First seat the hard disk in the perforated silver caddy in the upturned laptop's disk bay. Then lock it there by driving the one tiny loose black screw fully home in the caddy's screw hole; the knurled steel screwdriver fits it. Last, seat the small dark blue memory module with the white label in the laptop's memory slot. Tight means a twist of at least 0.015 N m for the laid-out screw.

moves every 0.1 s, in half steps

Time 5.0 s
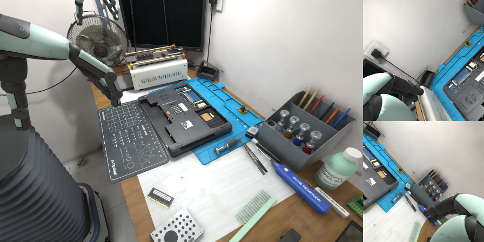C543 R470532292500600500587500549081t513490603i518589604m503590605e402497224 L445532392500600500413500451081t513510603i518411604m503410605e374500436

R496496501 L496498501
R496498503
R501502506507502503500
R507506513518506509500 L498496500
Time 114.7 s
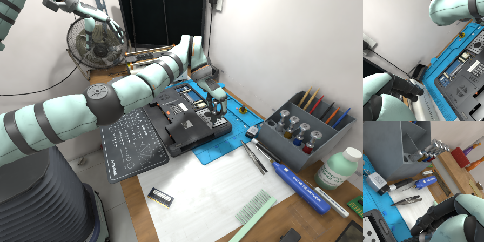C543 R528593359499600490568493427011t514528604i520549605m506554605e459557327 L445549392499600500413500451081t513510603i518411604m503410605e373508436

R493492495
R493488493500494500500
R491486496502468500500
R491488496502442500500
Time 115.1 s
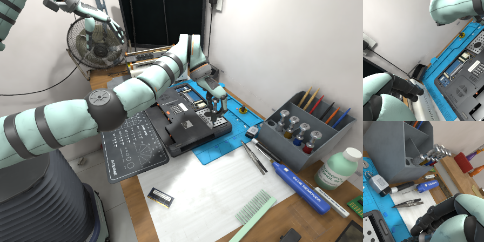C543 R528591359501600491576493435011t514528604i520549605m506554605e462559320 L445549393499600500413499451081t513510603i518411604m503410605e373508436

R491490494500426500500e534518400
R489492496500412502500e525514397
R489496498500402502500e516516401
R491496498500400502500
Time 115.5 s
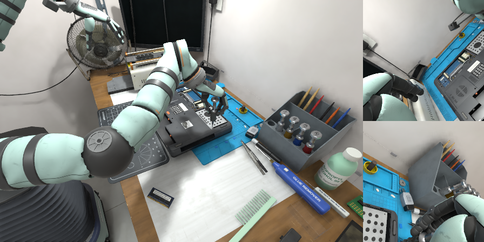C543 R527591359506600492600493494011t514528604i520549605m506554605e468563296 L445549392500600500413500451081t513510603i518411604m503410605e373508436

R493496497500400502500
R495496497500398500500
R497494496502398500500
R497494496502400502500t500506498i499495498
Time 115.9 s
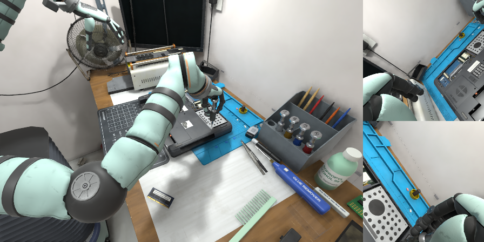C543 R526591358509600498576495565011t514528604i520549605m506554605e468566282 L445549392499600500413500451081t513510603i518411604m503410605e373508436

R497496496502400502500
R499496496502400500500
R500494498502416500500
R496494501502456500500
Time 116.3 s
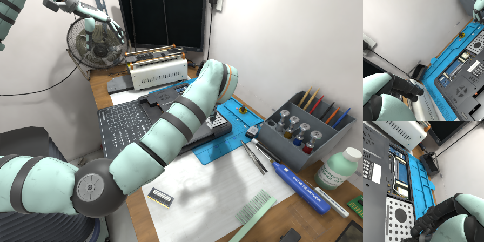C543 R526591358508600505514494599011t513528604i520548605m506554605e468568287 L445549392499600500413500451081t513510603i518411604m503410605e373508436

R494496501500488500500
R496496499
hold
R498498500
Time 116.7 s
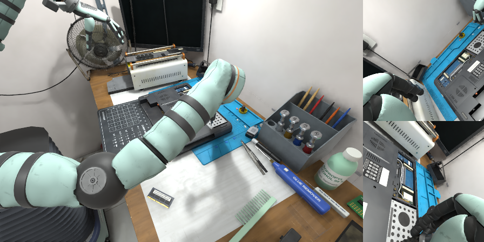C543 R526590358508600505508494599011t513528604i520548605m506554605e468567288 L445549392499600500413500451081t513510603i518411604m503410605e373508436

R502504500498500498500
R504506497496500499500
R502506498
R498504498500504498500
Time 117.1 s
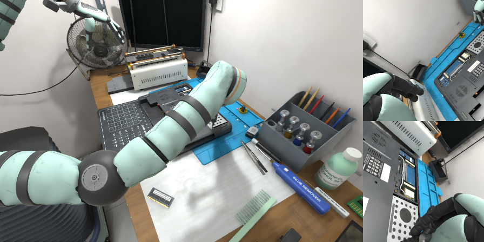C543 R527592357508600503508496600011t513528604i520548605m506554605e468567290 L445549392499600500413500451081t513510603i518411604m503410605e373508436

R496500501500514498500
R496498501500532500500
R496498501500562500500
R496498503500586500500
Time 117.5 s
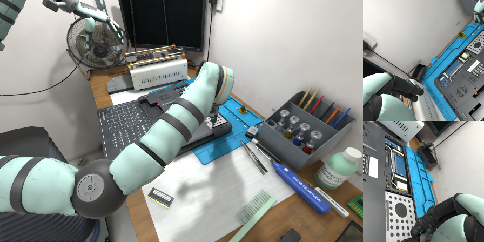C543 R527593357509600500535496594011t513528604i520548604m506554605e468568284 L445549392499600500413500451081t513510603i518411604m503410605e373508436

R495498505500594500500
R497498507500596500500
R499498506500596500500
R501498504500596500500
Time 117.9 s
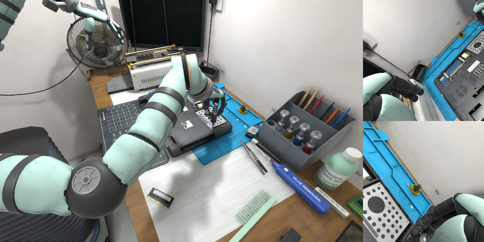C543 R527593358507600495589497546010t513528604i520548604m506554605e468565285 L445549392499600500413500451081t513510603i518411604m503410605e373508436

R501498504500596500500
R501498504500596498500t502507498i499497499m500497500
R502498502498596498500
R500498500498590500500
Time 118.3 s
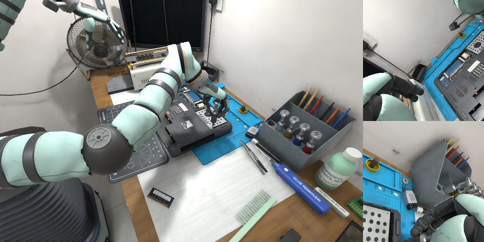C543 R528593359502600492597496475010t513528604i520548604m506554605e467561303 L445549392499600500413500451081t513510603i518411604m503410605e373508436

R498498500498572500500
R498498498498556500500
R498498498498550500500
R493498497498538500500
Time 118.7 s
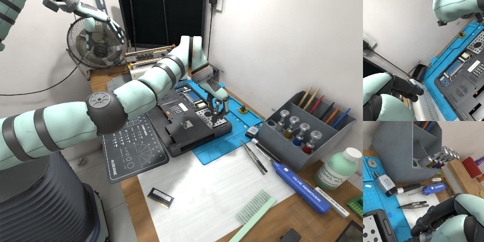C543 R529593359497600492574496433011t513528604i520548604m506554606e461557324 L445549392499600500413500451081t513510603i518411604m503410605e373508436

R489498496500518500500
hold
R493498495500500500500
hold
